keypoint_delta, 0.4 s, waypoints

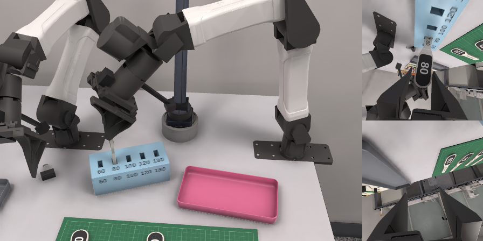R -342 580 534, 8 60 -79, 99 -11 1, 75. L -156 532 622, -67 72 -18, 26 0 -97, 48. Camera 693, 0 63 77, 100 0 0

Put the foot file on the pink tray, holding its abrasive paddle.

L500500500499501508503501493
